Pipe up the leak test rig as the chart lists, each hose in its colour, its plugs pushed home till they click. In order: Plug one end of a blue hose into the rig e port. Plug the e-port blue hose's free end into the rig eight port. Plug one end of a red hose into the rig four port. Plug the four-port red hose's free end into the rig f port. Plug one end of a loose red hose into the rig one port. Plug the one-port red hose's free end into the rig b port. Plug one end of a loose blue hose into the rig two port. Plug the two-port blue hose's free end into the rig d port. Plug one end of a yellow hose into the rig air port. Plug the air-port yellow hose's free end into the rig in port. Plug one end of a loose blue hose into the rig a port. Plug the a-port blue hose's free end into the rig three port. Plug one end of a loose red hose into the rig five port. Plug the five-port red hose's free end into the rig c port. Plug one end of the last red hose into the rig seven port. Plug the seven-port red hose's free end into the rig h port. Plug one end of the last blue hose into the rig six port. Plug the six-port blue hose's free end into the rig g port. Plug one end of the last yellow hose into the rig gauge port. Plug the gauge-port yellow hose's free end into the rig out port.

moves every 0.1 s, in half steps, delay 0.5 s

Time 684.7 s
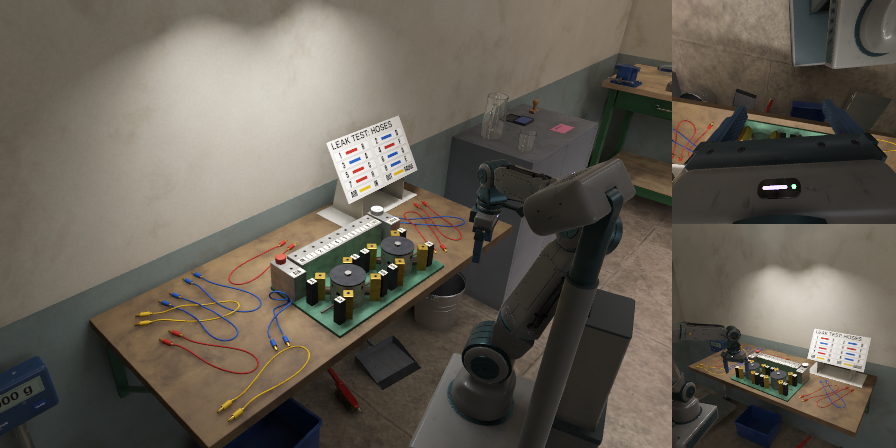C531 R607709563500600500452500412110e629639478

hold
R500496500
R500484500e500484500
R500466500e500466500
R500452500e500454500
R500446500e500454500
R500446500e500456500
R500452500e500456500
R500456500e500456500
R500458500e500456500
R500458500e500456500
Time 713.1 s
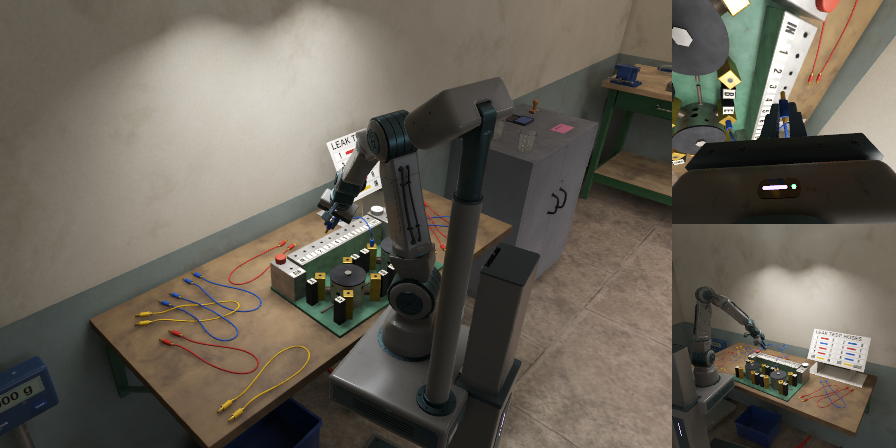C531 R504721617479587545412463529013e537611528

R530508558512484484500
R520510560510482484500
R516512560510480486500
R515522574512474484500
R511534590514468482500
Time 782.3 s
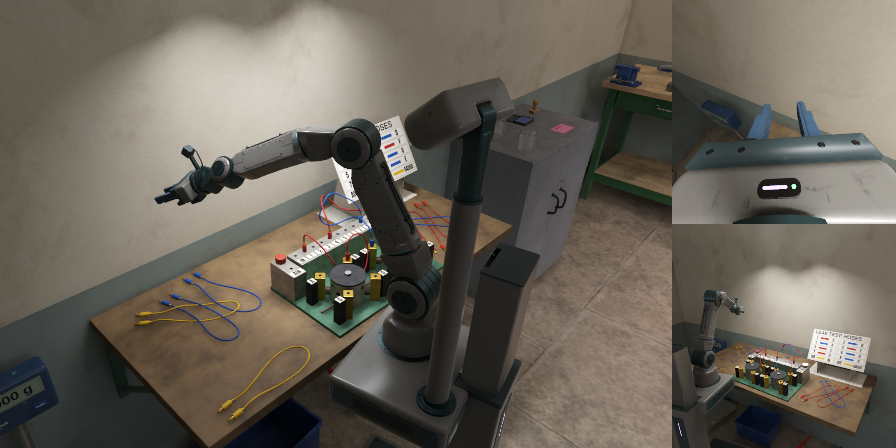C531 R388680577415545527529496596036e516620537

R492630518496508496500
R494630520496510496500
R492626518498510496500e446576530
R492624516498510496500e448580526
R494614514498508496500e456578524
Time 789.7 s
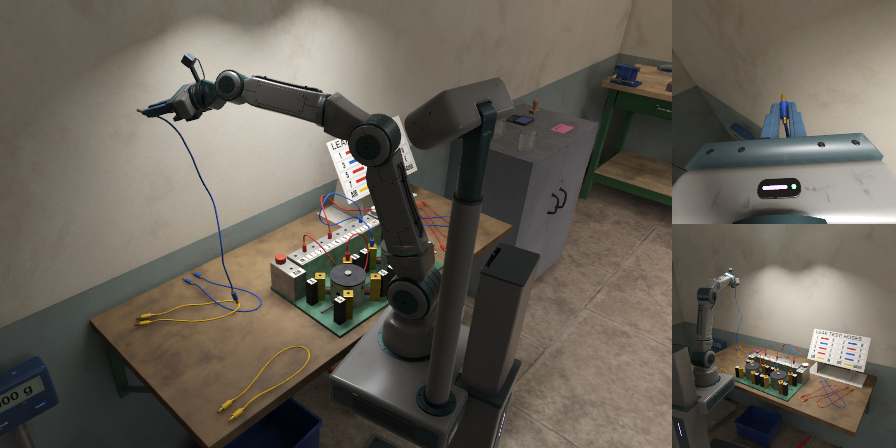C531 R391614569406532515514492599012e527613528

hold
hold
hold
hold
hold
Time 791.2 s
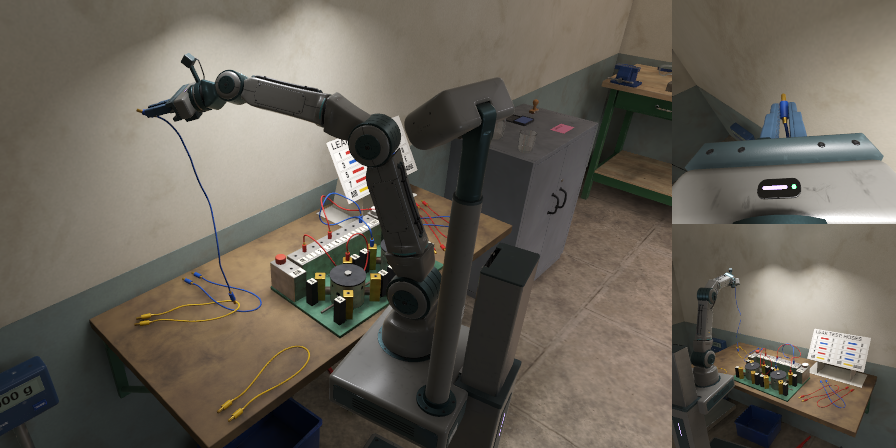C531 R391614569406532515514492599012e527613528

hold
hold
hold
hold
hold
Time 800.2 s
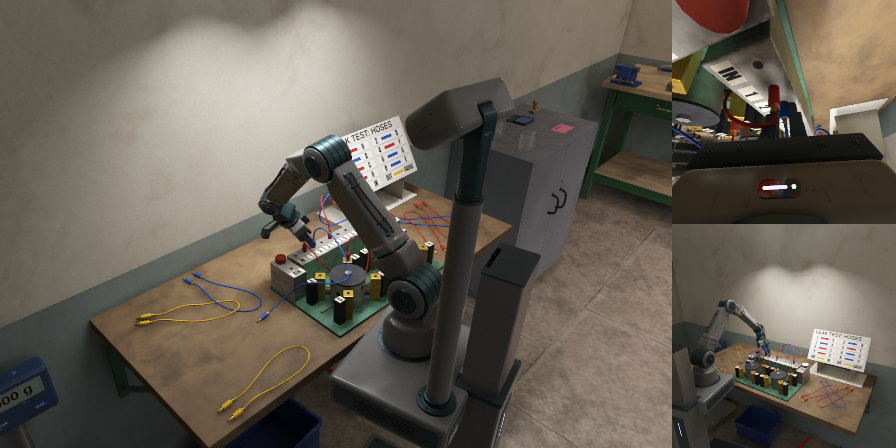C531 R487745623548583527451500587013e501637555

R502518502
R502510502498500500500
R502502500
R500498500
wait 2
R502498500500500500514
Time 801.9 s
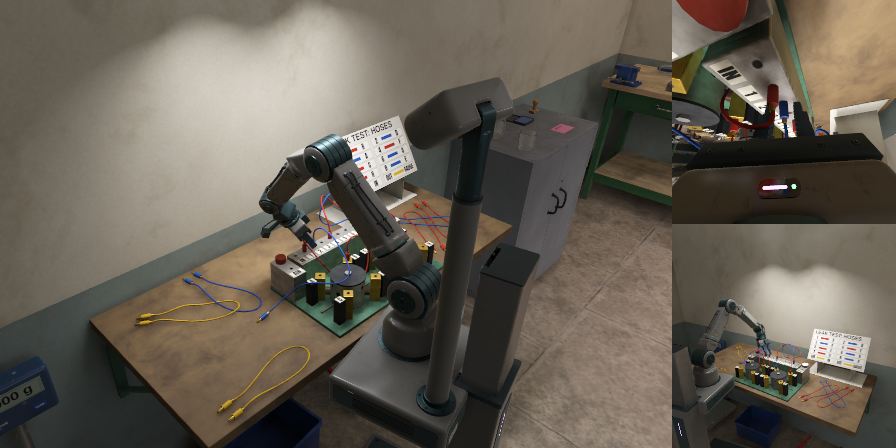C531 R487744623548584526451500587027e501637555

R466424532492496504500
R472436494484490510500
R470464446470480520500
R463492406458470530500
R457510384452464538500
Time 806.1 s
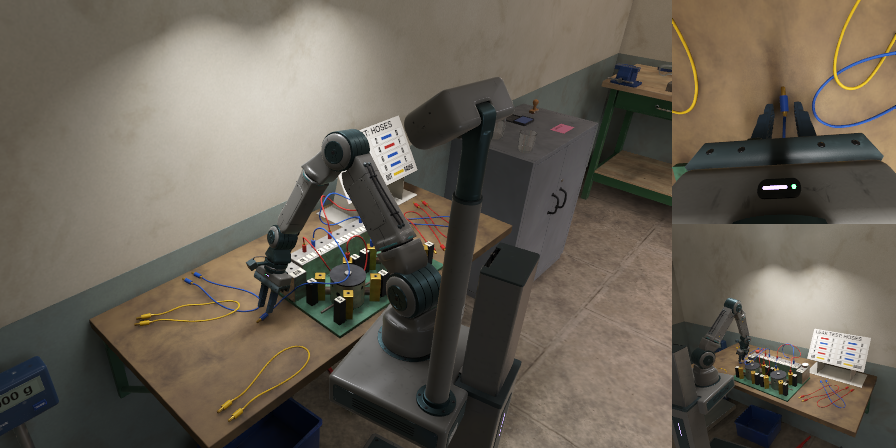C531 R454767566476594476430501572029e512636565

R500500500
R500500500500500500472
hold
hold
hold
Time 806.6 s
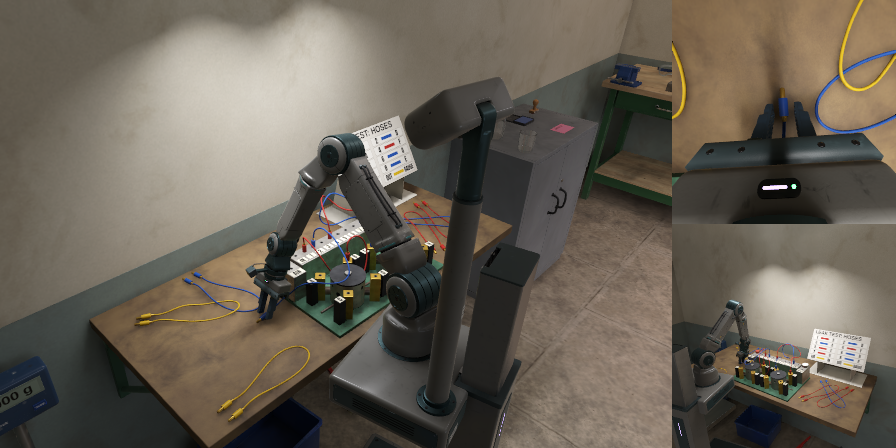C531 R453772565476594477431500572029e510639567

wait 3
R500486500
R502470500500496500500
R504442498502488504500e534464482
R506420496504480510500
R508398496506468516500
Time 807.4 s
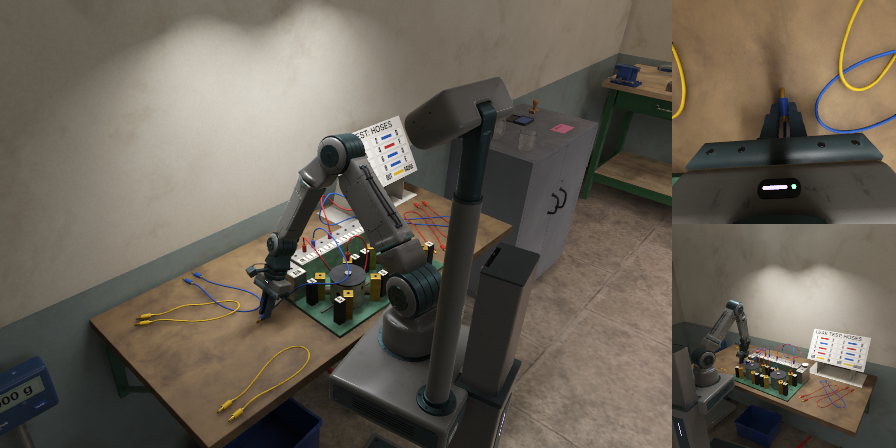C531 R453772565476594477431500572013e510639567

R510388494508456520500
R512386494510450524500
R512386494512450526500
R512386494512450526500
R512384494512450526500
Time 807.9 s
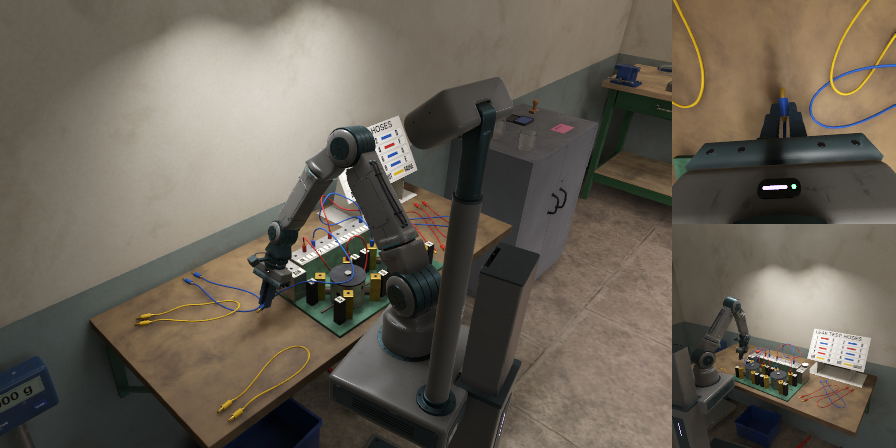C531 R454759565474593476424495565013e516632563

R512384494514450526500
R512386494516450528500
R514392496516450528500
R522402502516452528500
R542424516518452528500
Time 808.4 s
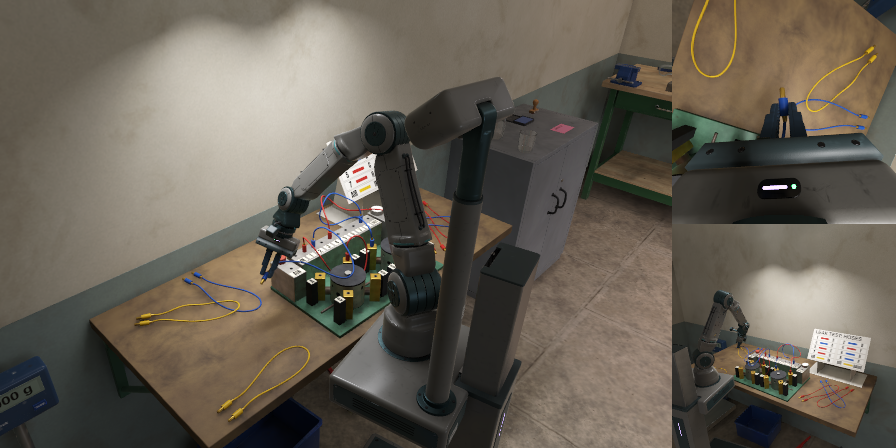C531 R457730564465590473408472527013e535619552

R562450530520452530500
R582476541520454530500
R596490547520454530500
R602496547522456530500
R604498543524456530500
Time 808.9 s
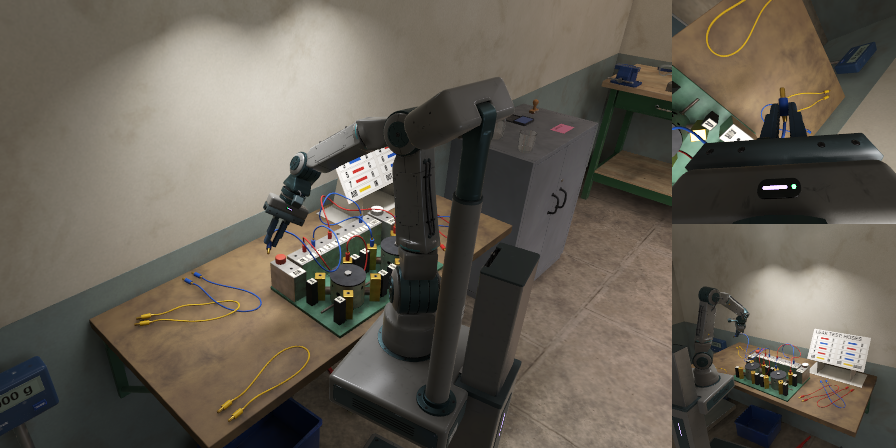C531 R462703563456584469416449483013e547611534

R606500541524456530500
R606498541526456530500
R606498541526458530500
R606500541528460532500e540506534
R602508537528460532500
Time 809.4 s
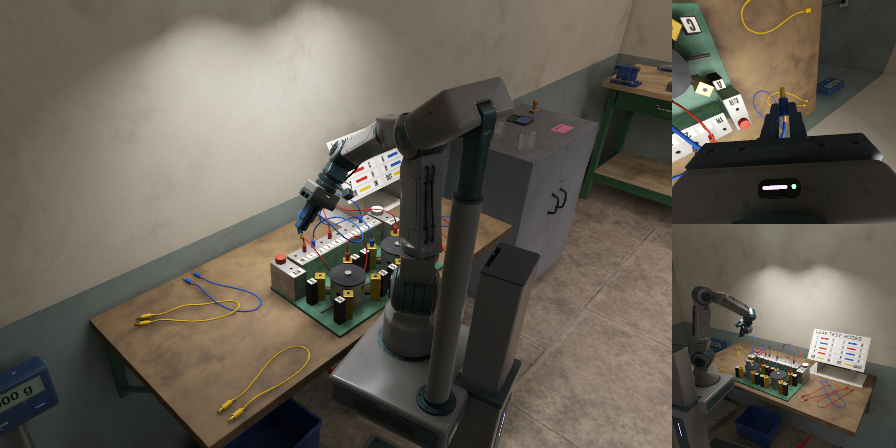C531 R484698574447577466446438444013e551609526

R596520533530460532500
R580546519530460532500
R566568510532462532500
R556588504532464534500
R550596500532466534500
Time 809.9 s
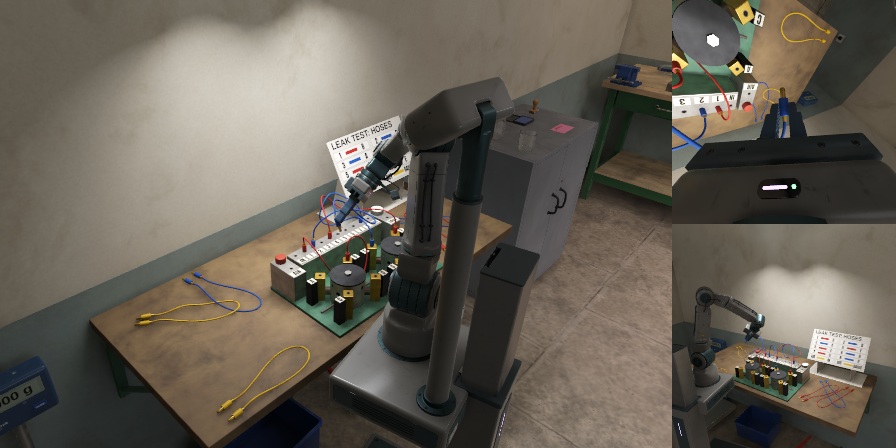C531 R510697584439570463488446417013e557609530

R546600496532468532500e586552569
R544596496532472528500
R534588496524478522500
R522576498516486514500
R508554500508492506500
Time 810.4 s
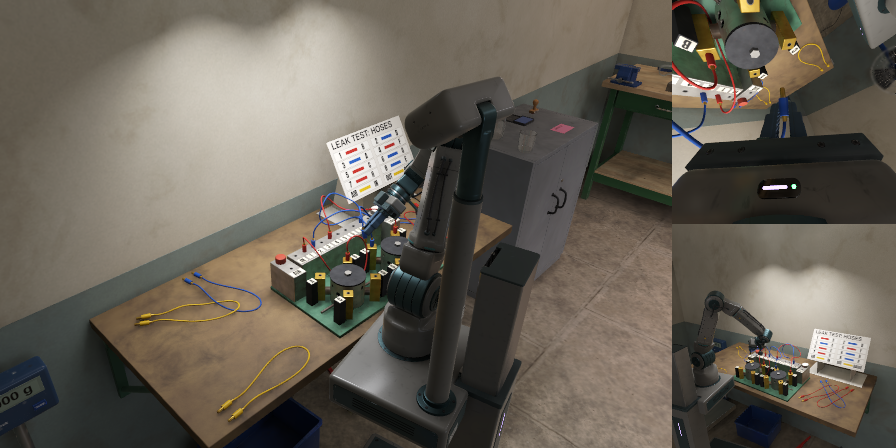C531 R529712587432562460529473408013e572615544

R502534500
R500516500
hold
hold
hold
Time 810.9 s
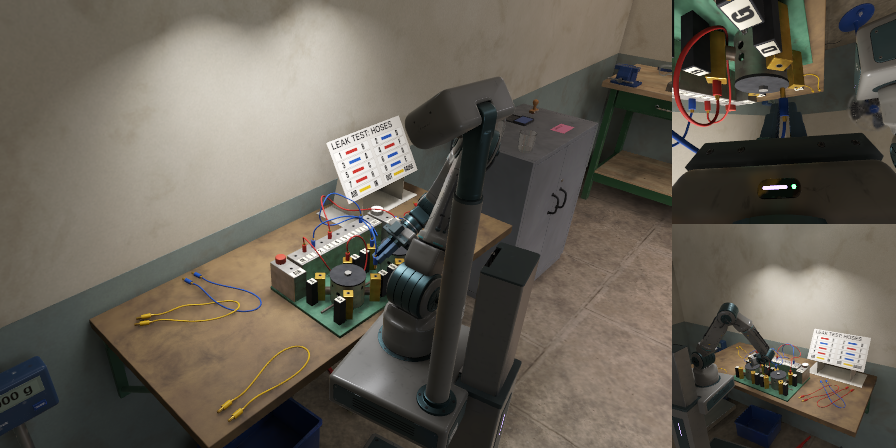C531 R537735586428556459549499413013e591629559

hold
R502504502498502506500
R506510504498502508500
R506516506498502508500
R504516504498500504500
R500514500
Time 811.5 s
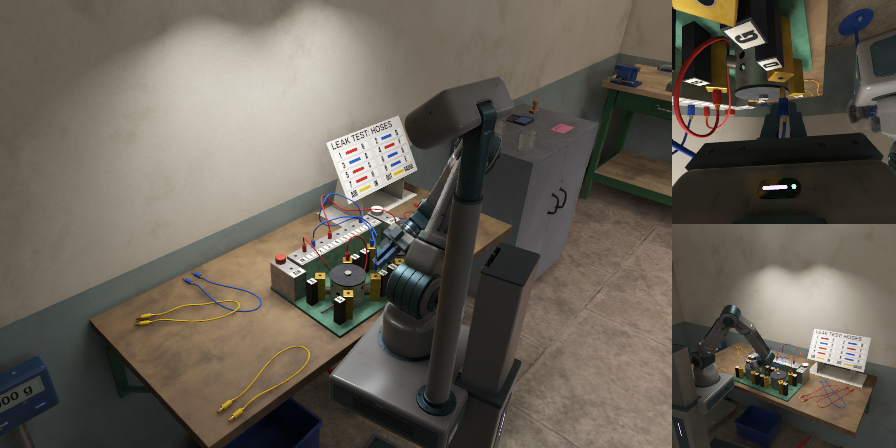C531 R537738586428556459549499413013e593631562

R500514500
R500514500
R500514500
R500510500
hold
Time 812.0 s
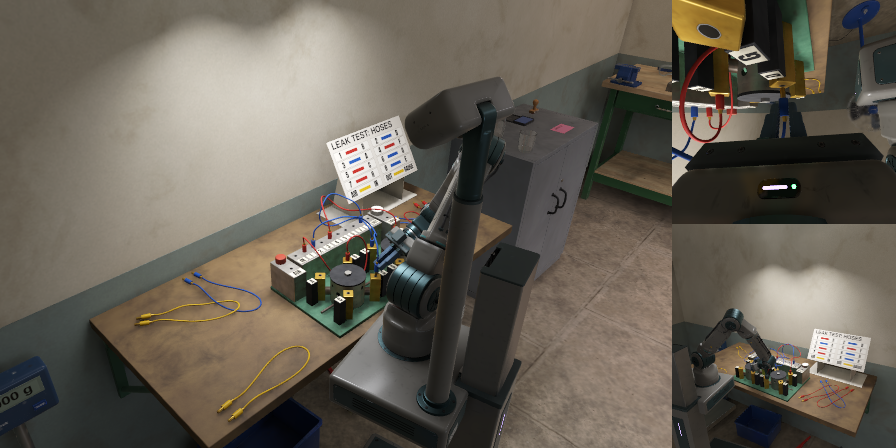C531 R538741587425552459548500412013e597636565

hold
hold
R500510500
R498520500502500498500
R498524500
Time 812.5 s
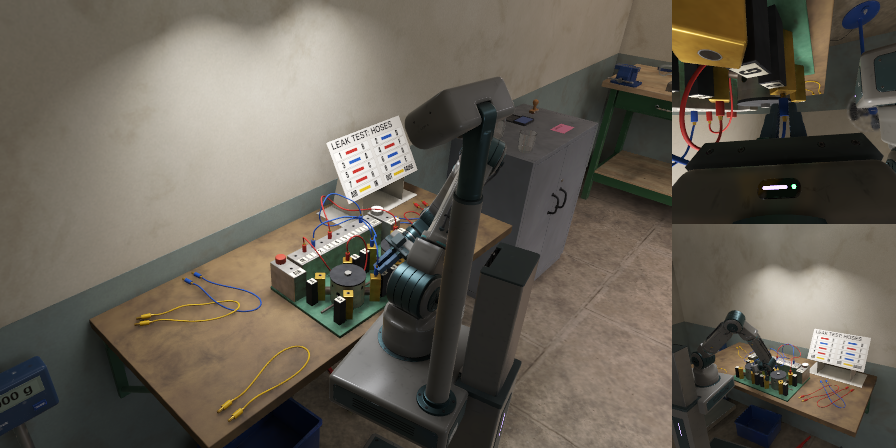C531 R538743587425552459548500412013e598638567

R498524500502500496500
R498518500
hold
hold
R500516500
hold
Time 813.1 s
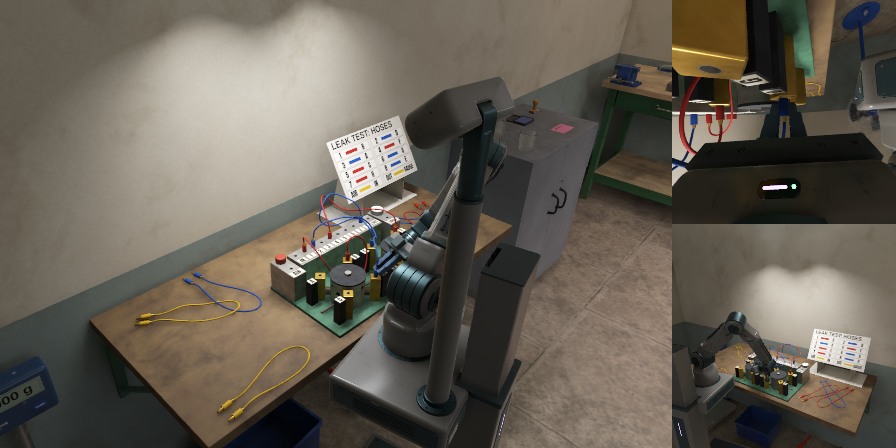C531 R538745587425551459549501413013e599639568

R500512500
R500508500502500496500
R500502500
R500498500
R500496500
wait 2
R500496500500500502515
R500496500500500502513
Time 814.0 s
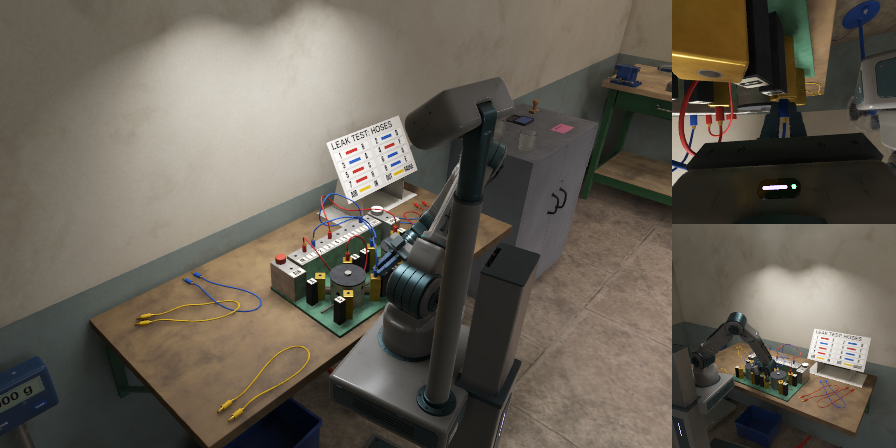C531 R538746587425551458549500413013e599640569

hold
hold
R504496504
R512486508
R526468514
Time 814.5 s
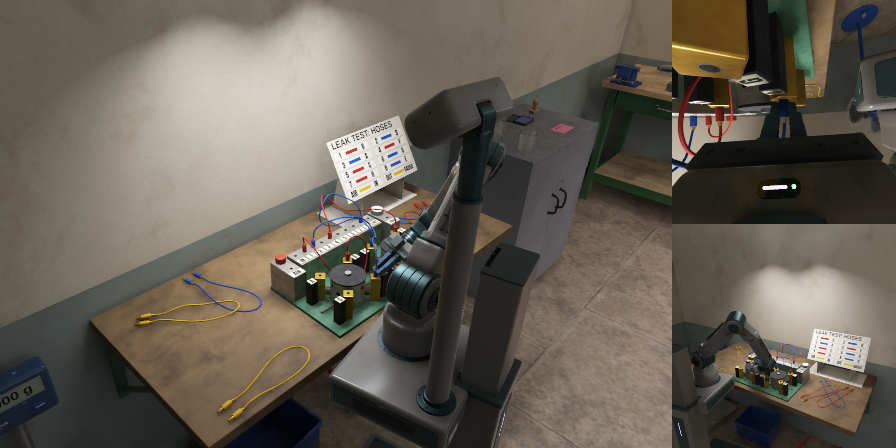C531 R537745587426553459549500413024e598639568

R538444520
R540422524498502500500
R532408524496504498500
R504414524490508494510
R468432526482514488500
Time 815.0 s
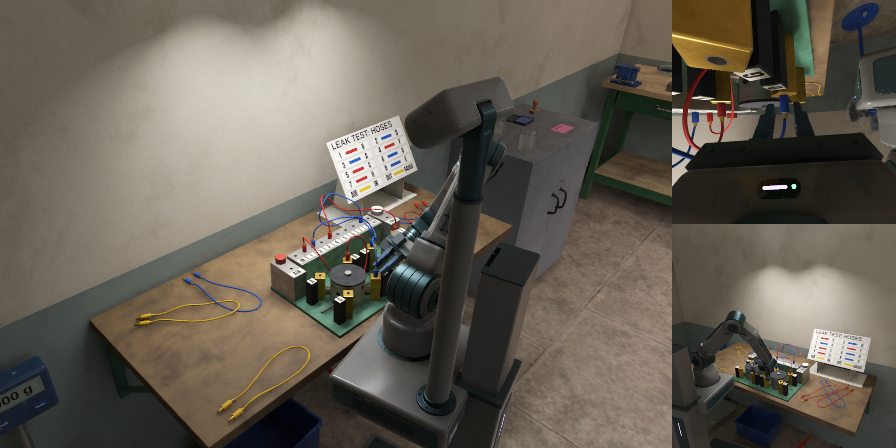C531 R539743588425552459549501413026e598638567

R428458529474522482500
R396478531468528478500
R380490531464532474500
R374494531462534474500
R376496525462536474500
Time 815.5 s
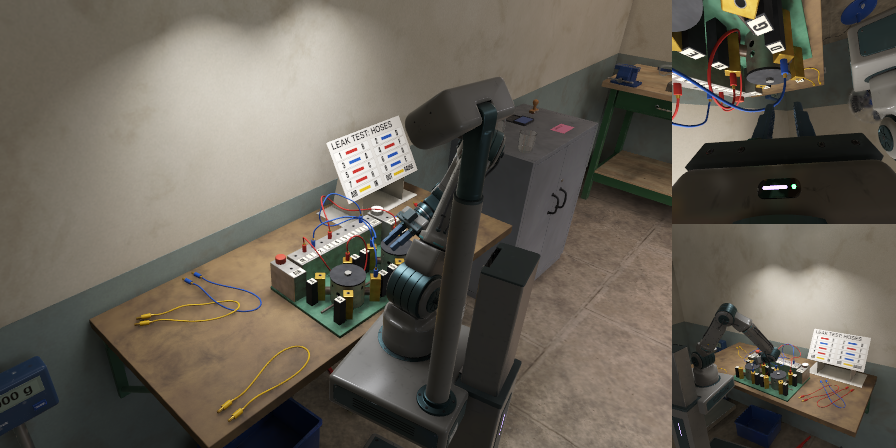C531 R545724594425553460545496411036e594629558

R378496513462538474500
R382498491464538474500
R386500467464538474500
R390500449464538476500
R392500437464538476500
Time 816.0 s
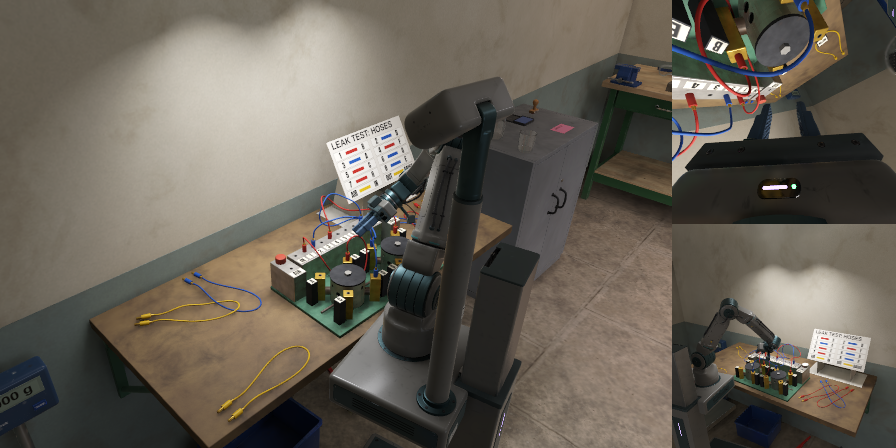C531 R518719602427556462518461409036e579625561

R394500433464540476500
R394500431464540476500
R392500435464540478500
R390502439464540478500
R388502447464540478500
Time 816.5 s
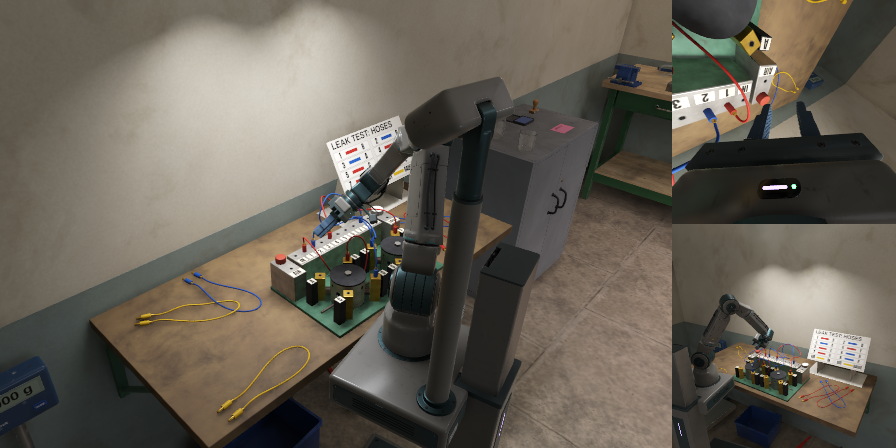C531 R489719596428560466479434428036e564621561

R384500457464540480500
R380498467464542480500
R376498473464542480500
R374498475466542480500
R374498477466542482500
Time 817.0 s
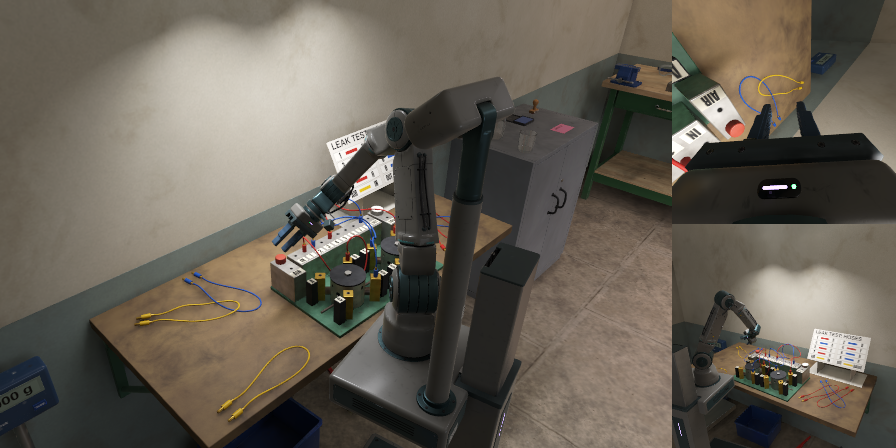C531 R462719579430565470445424464036e550618555

R374498479466544482500
R374498479466544482500
R374502479466544482500
R378510481466544484500
R388530483466546484500
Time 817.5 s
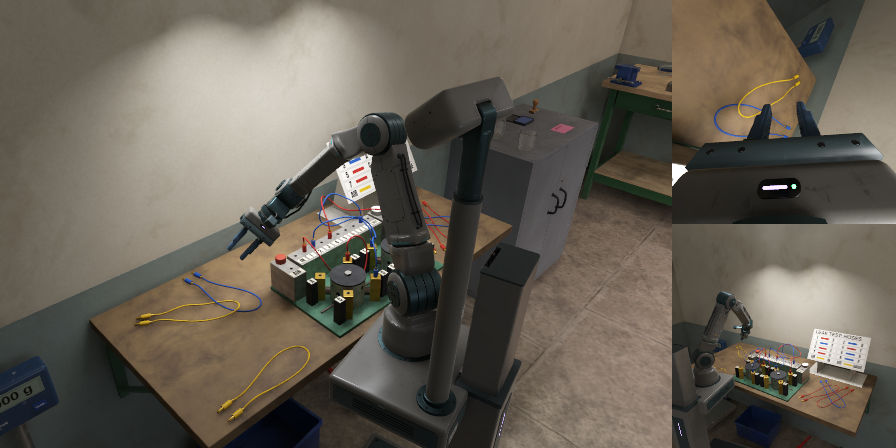C531 R431719571432568473427432510036e533621556

R400554485468546484500
R410578487468546484500
R418594489468546484500
R422602491468546486500
R424602491468546486500
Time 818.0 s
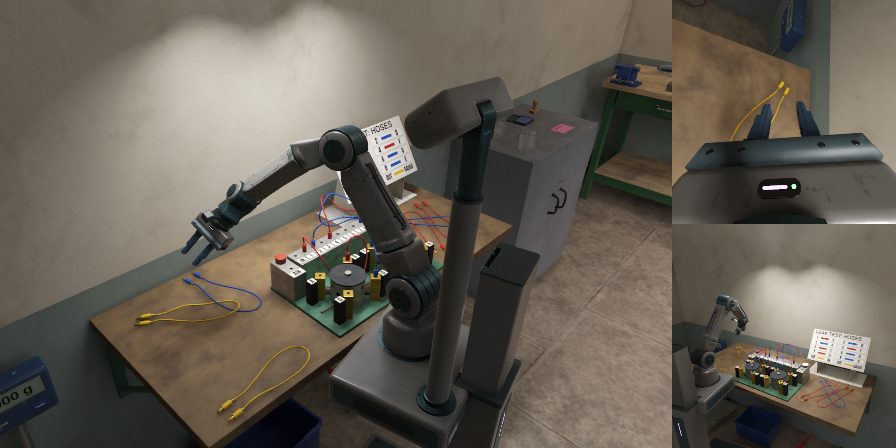C531 R400721565434571477431454556036e511629552

R432598492472542488500
R446592494478534490500
R464574498486522494500
R482552502492512496500
R494528504
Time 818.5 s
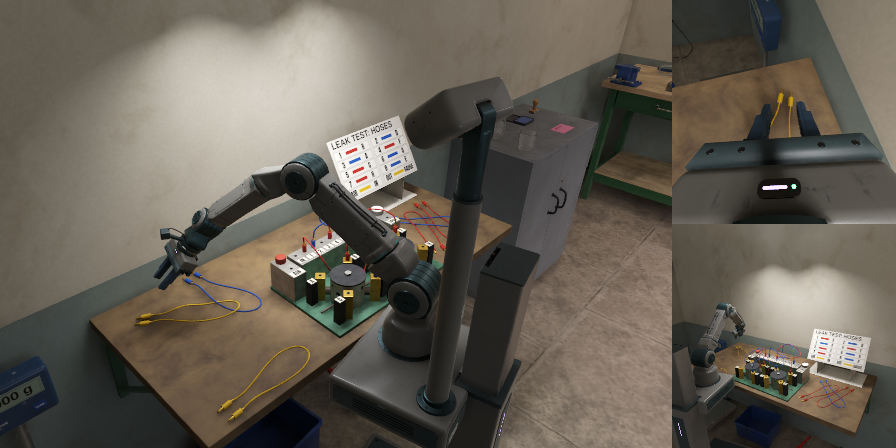C531 R379741561436575481455483588036e487645548

R500512502500502500500
hold
hold
hold
hold
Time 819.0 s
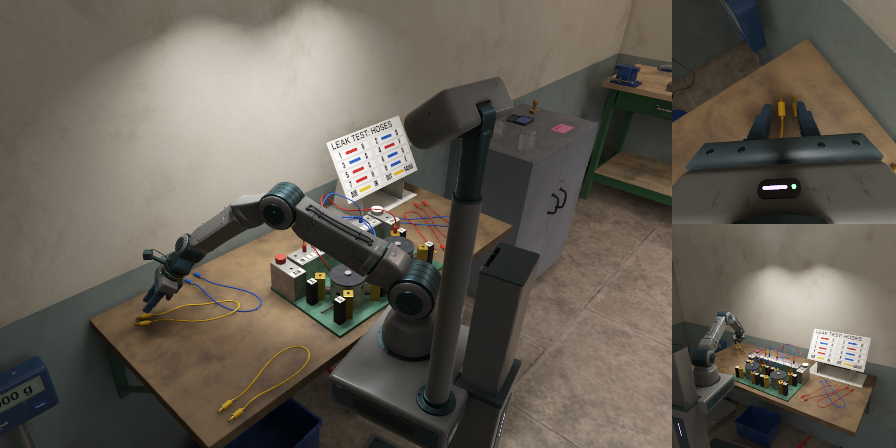C531 R368760559438577484475500597036e474664544

R498514494500500500493
R494528488
R492540482
R492540486
R496538490
R498532496
R500522498
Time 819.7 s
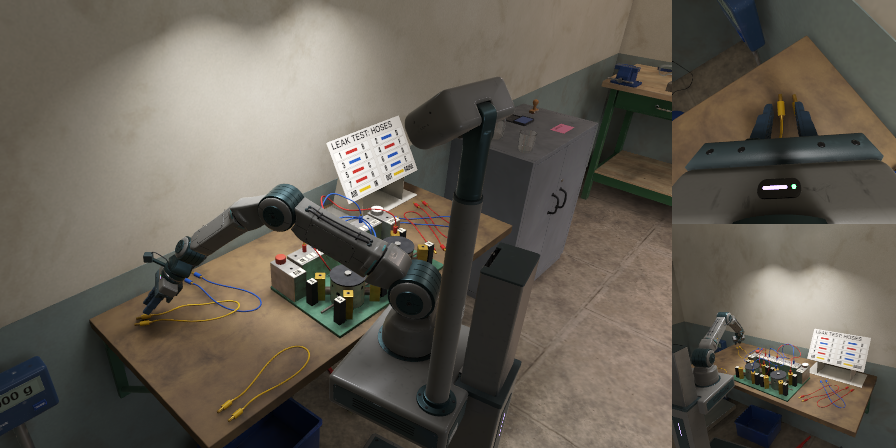C531 R368762559438577484475500597029e473665544

R500512500
R500506500
hold
hold
R500498500500500500471
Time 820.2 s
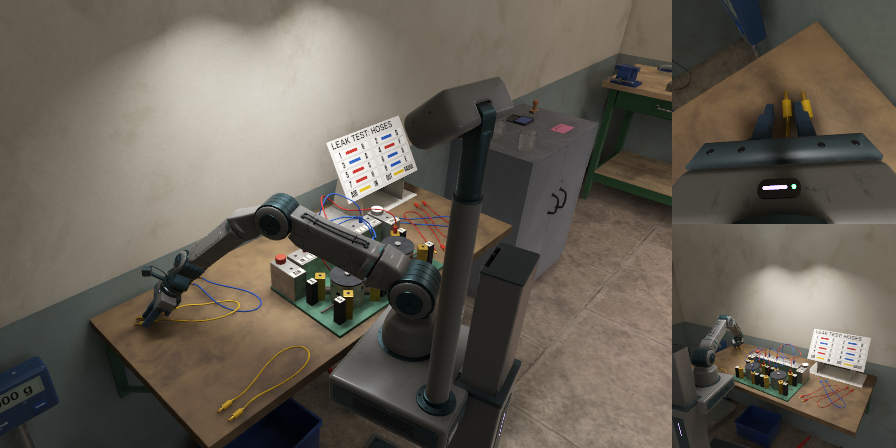C531 R367772556438577484475500597029e470672545

hold
hold
hold
hold
hold
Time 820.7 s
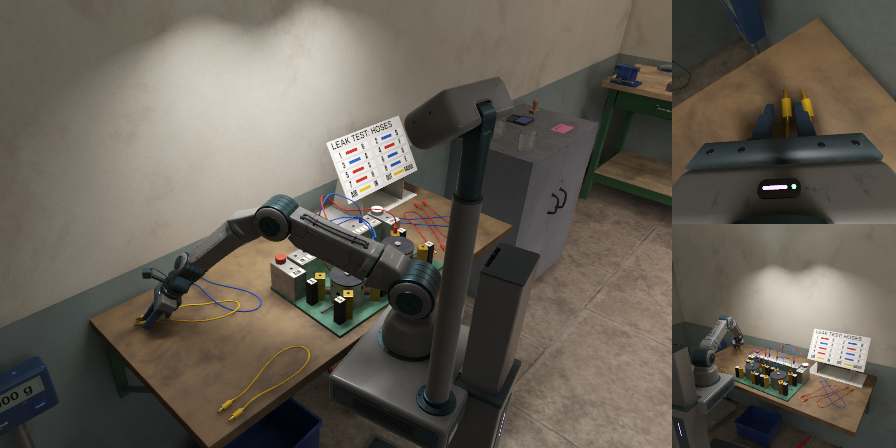C531 R367773556438577484475500597029e470673545

R502486500
R506470502500502498500
R520446508498502496500
R538430514496504494500
R562416524496506494500
R580412529496506492500
R590412531496508492500
R592412533494508492500
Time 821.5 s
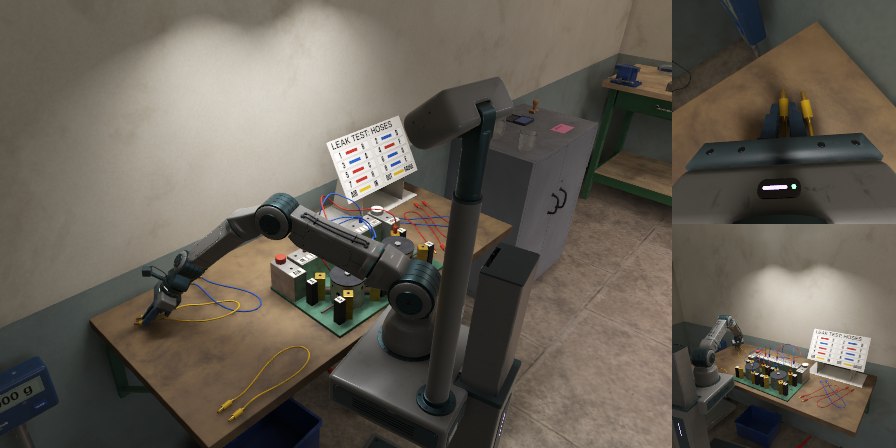C531 R367770556438577484475500597013e471671544

R592412535496510492500
R592412535496510494500
R592412533498512496500
R592412533498512498500
R586406533500510500500
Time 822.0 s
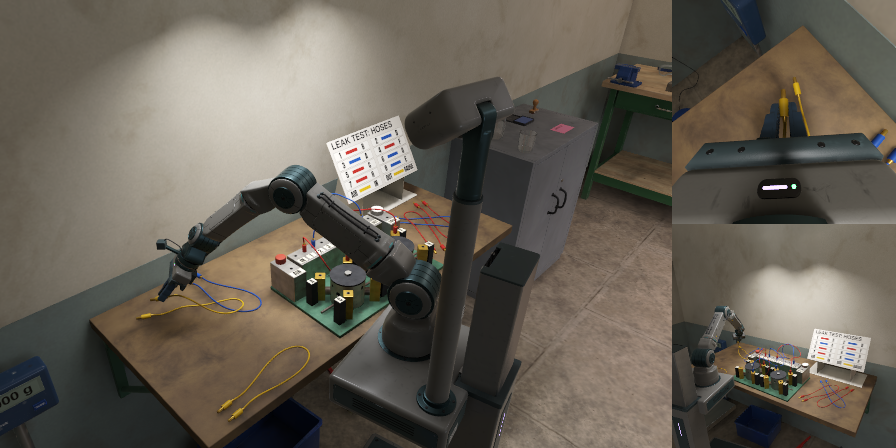C531 R382750562441579485480504598013e482650543

R578402529500510502500
R566394528502510506500
R556386524506508508500
R546380522508508510500
R540380518508506512500
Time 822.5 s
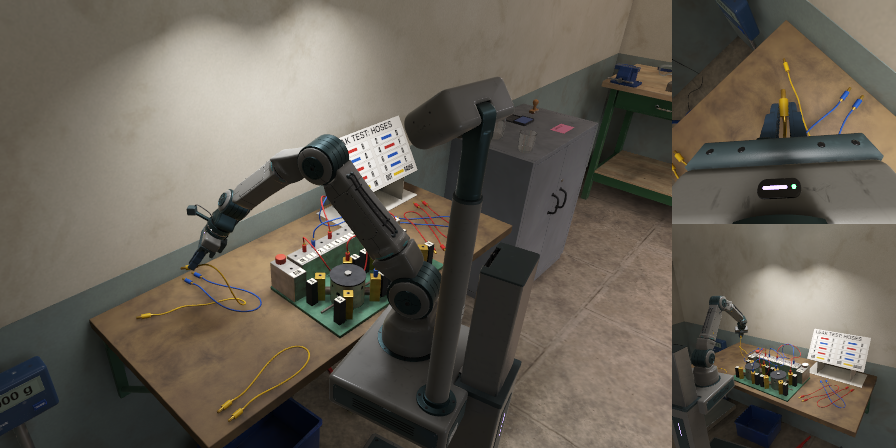C531 R405728570442581489490507599013e501629540

R532390516508506512500
R524400514508504512500
R512412508508502510500
R502422504508502510500
R498428502508500510500
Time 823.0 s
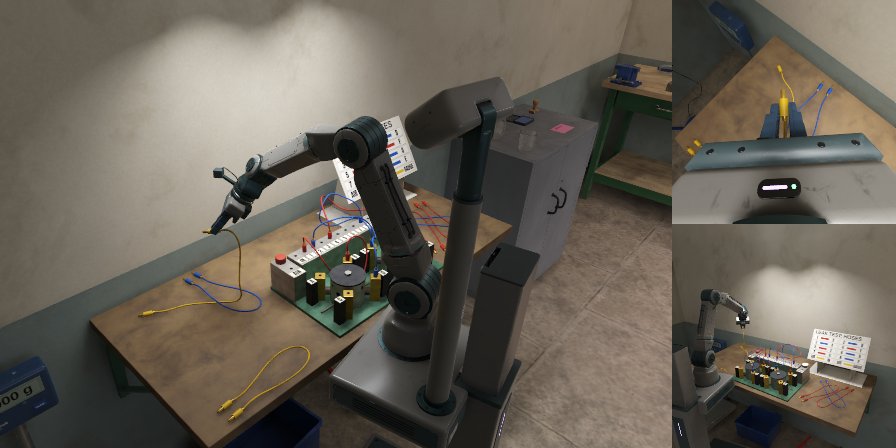C531 R421701577437578496498503600013e521616531

R498430502508500510500
R498428502508500510500
R498428500506500510500
R498430500506500510500
R498430502508500510500
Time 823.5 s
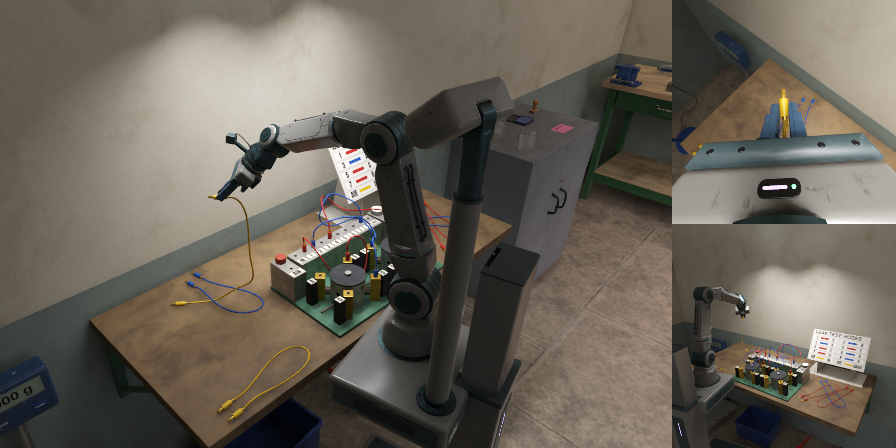C531 R426676580430571503501496600013e534611525

R498428502508500510500
R500428502508500508500
R498428502508500510500
R498430502508500510500
R498430502506500510500
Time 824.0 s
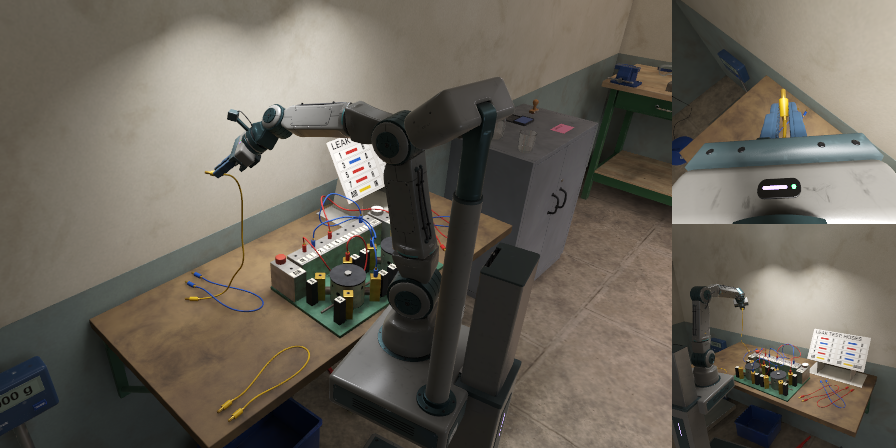C531 R425659580424565508502490599013e540609522

R498428502506500510500
R500428502508502510500
R500430500508502510500
R500432500508500510500
R498436500506500508500
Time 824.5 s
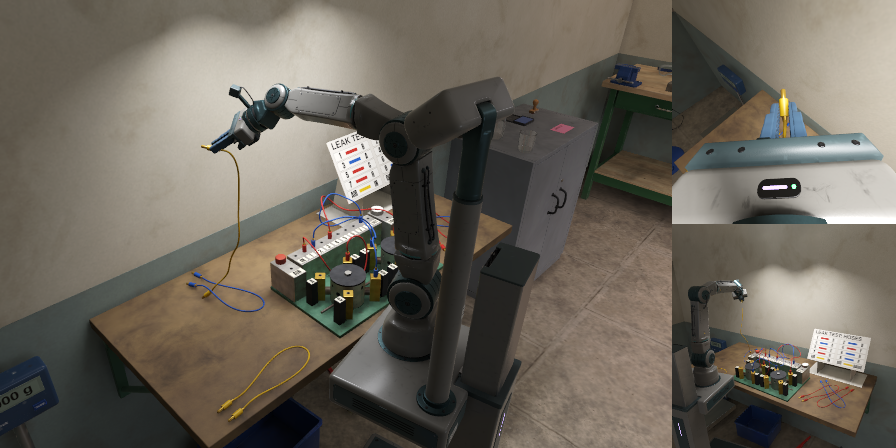C531 R425641580419557512503483599013e544609520

R500450502506500506500
R500466500504500504500
R500484500
R500494500500500502500
hold
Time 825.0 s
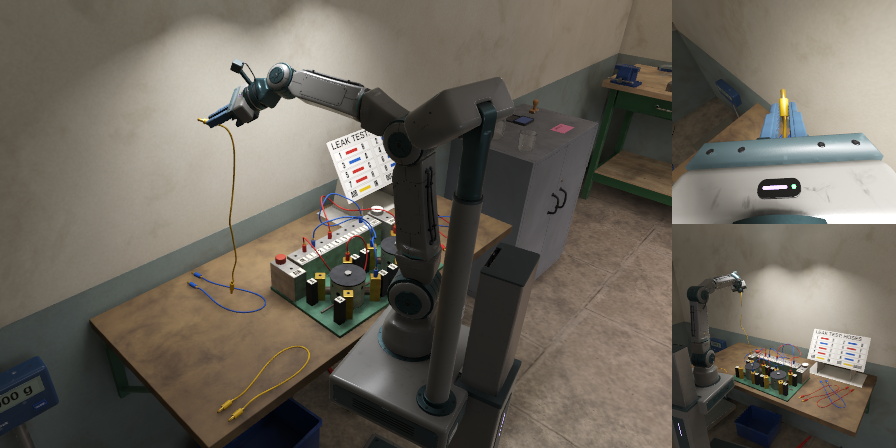C531 R425623580415550516505477597013e545608519

R500500500
hold
hold
hold
hold
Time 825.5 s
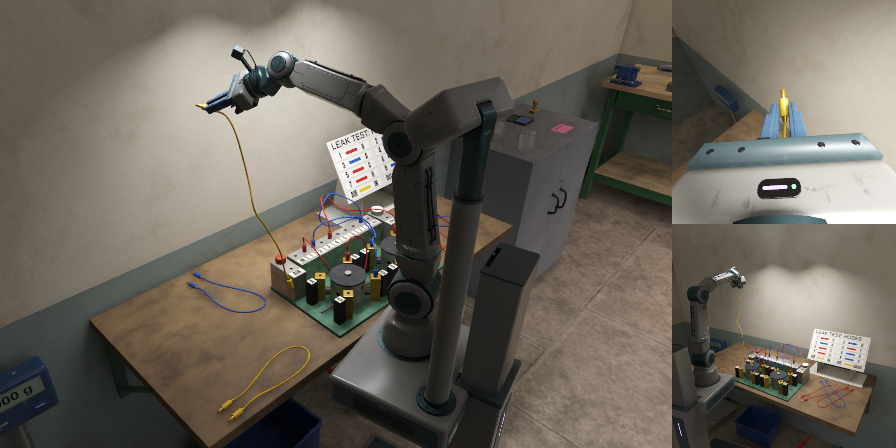C531 R425615581413547517506475597013e545609519

hold
hold
hold
hold
hold
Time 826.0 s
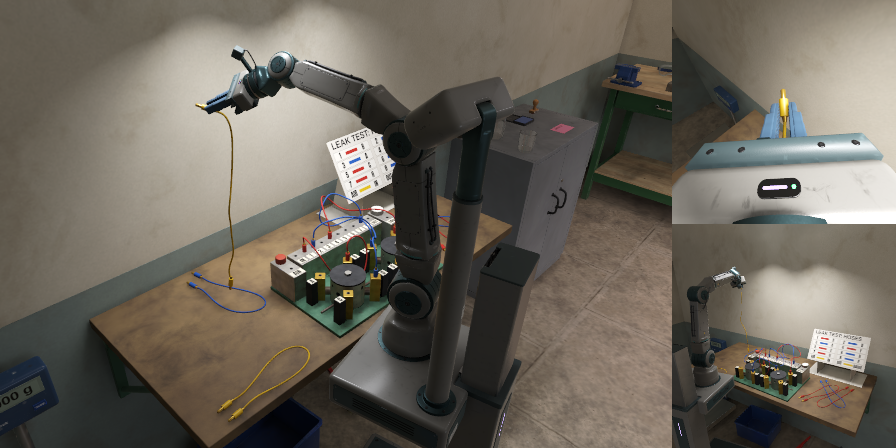C531 R425615581413546517506475597013e545608519

hold
hold
hold
hold
hold
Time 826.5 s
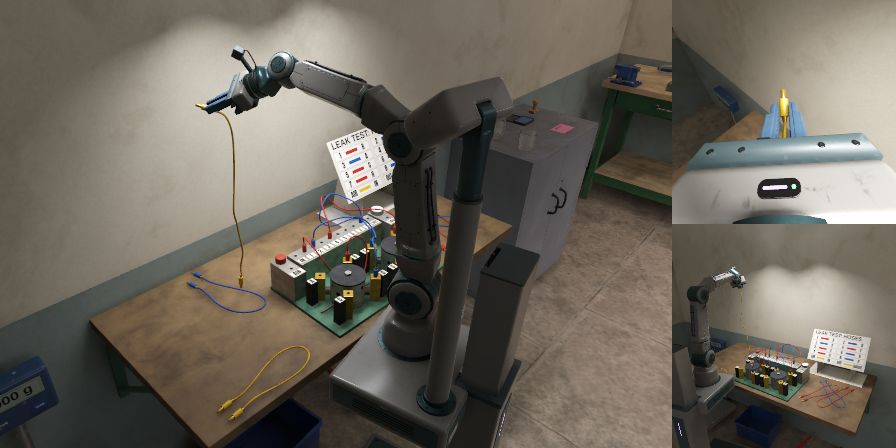C531 R425615581413546517506475597013e545608519

hold
hold
hold
hold
hold
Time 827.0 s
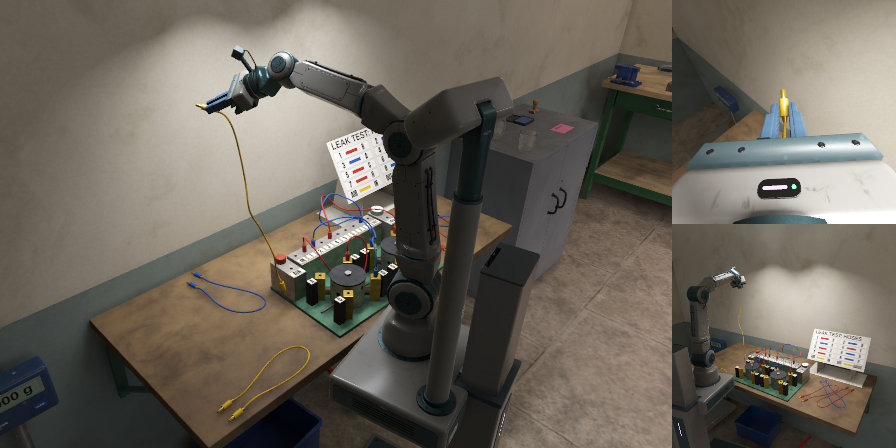C531 R425615581413546517506475597013e545608519

hold
hold
hold
hold
hold
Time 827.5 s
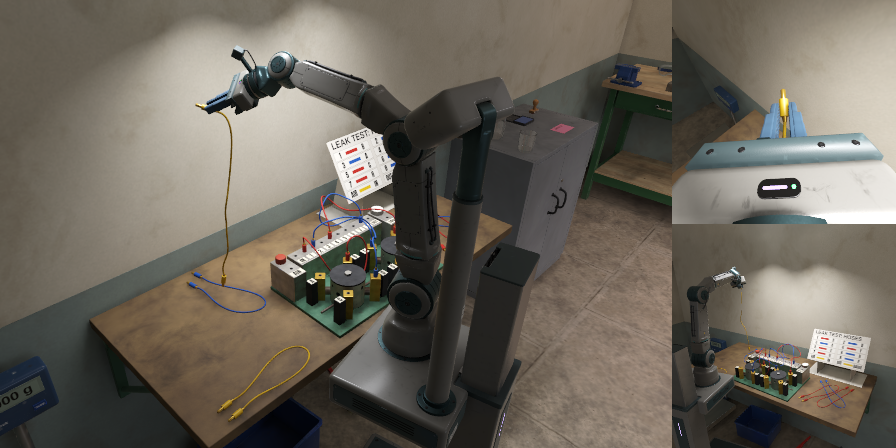C531 R425615581413546517506475597013e545608519

hold
hold
hold
hold
hold
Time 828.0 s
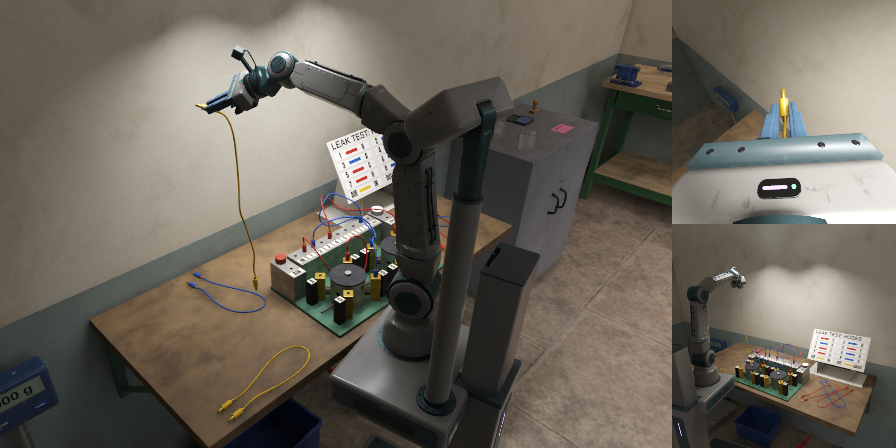C531 R425615581413546517506475597013e545608519

hold
hold
hold
hold
hold
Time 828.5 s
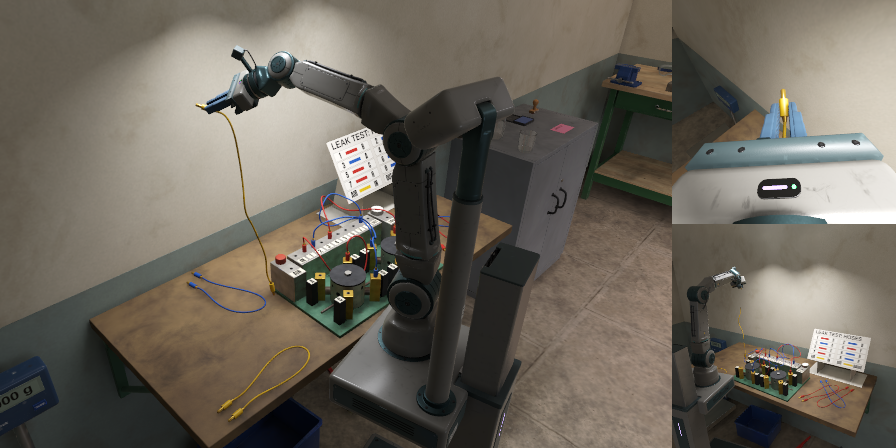C531 R425615581413546517506475597013e545608519

hold
hold
hold
hold
hold
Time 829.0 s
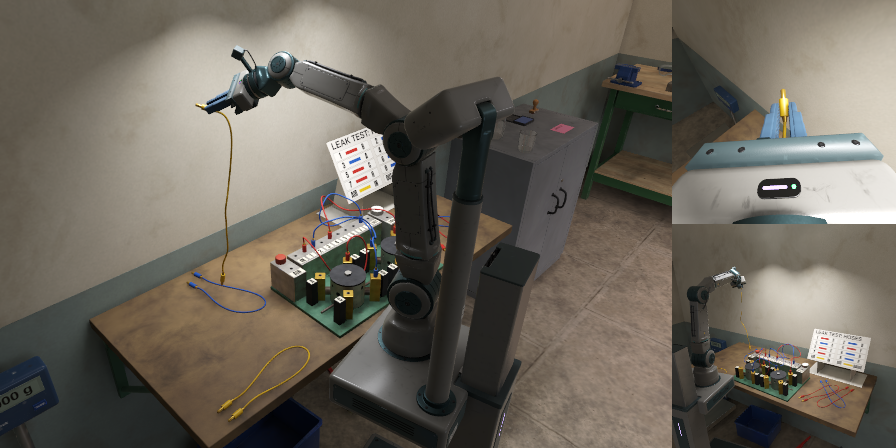C531 R425615581413546517506475597013e545608519

hold
hold
hold
hold
hold
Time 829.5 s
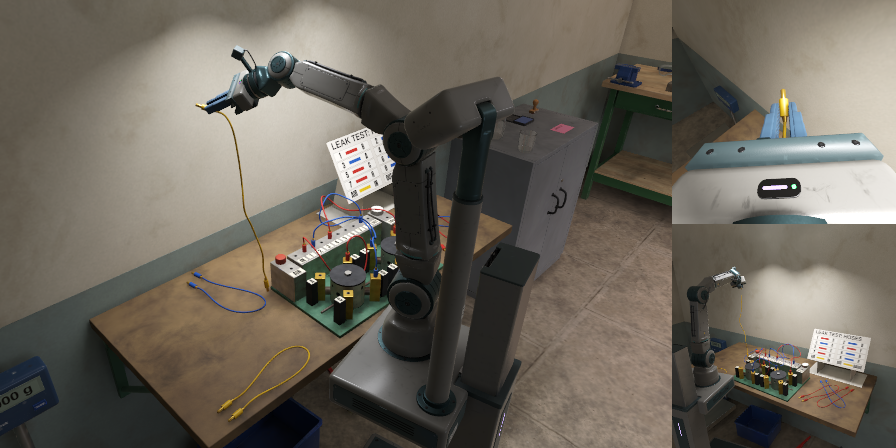C531 R425615581413546517506475597013e545608519

hold
hold
hold
hold
hold
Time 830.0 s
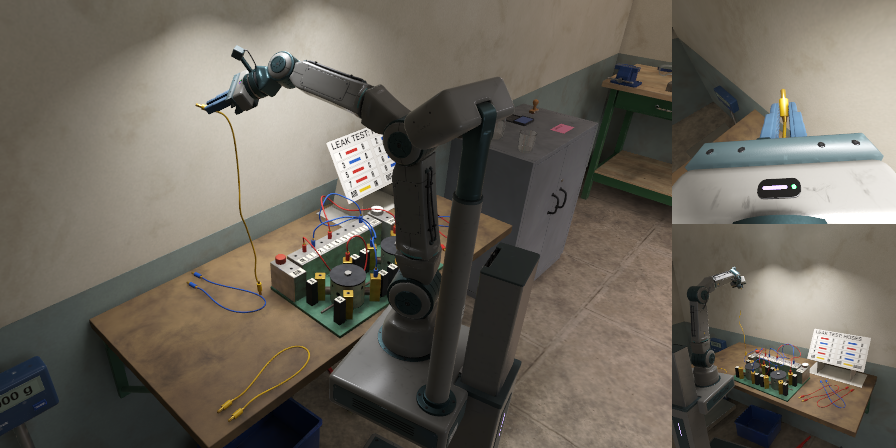C531 R425615581413546517506475597013e545608519

hold
hold
hold
hold
hold
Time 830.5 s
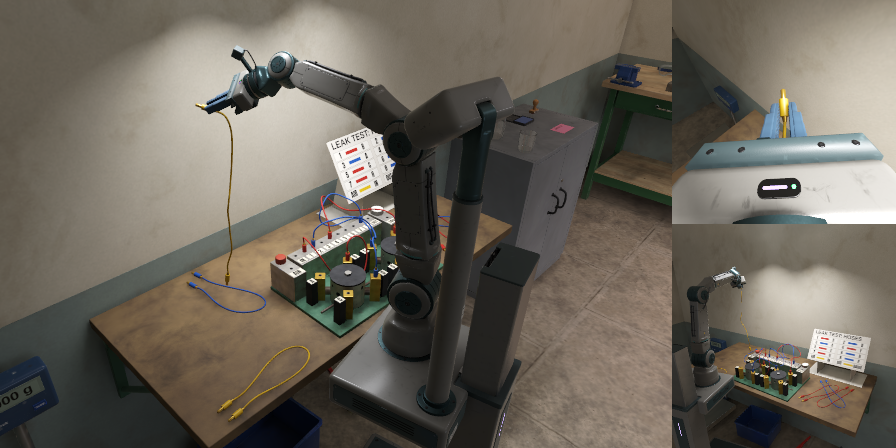C531 R425615581413546517506475597013e545608519

hold
hold
hold
hold
hold
